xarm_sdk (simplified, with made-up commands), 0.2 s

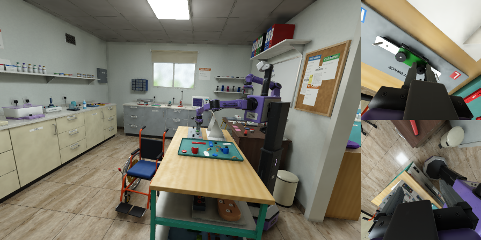R 358 -201 462, 0 0 -100, -94 -35 0, 94. L 509 408 63, 0 0 -100, -97 26 0, 23. Base. Camera -732 1504 523, 81 -55 -22, -55 -83 5
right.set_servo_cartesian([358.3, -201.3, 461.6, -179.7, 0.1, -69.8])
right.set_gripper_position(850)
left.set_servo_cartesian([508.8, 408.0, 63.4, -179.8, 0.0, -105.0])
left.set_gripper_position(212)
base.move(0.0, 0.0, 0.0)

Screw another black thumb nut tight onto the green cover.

right.set_servo_cartesian([360.6, -200.5, 461.4, -179.9, 0.1, -69.8])
left.set_servo_cartesian([509.8, 409.3, 58.3, -179.8, 0.0, -143.5])
left.set_gripper_position(0)
